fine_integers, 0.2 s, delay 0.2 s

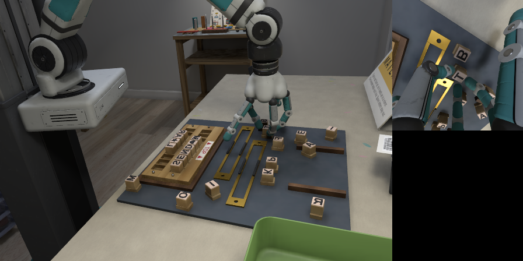R 609 -91 41, 3 7 -100, 76 -65 -2, 27, tips 0 -22 147, 109 -35 133, 13 17 146, -13 18 147, -112 -36 130. Base. Camera 523 -822 408, -12 89 -45, 99 8 -10
60949,-9131,4081,-28127,-12839,-853,2737,0,-2156,14662,10913,-3538,13258,1279,1745,14627,-1281,1772,14682,-11231,-3647,12951,0,0,0

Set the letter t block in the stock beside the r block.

60975,-9094,3602,-28130,-12847,-867,2030,0,-1847,14569,11328,-3727,12810,1193,1561,14640,-1088,1431,14598,-11186,-3606,12979,-2,5,0
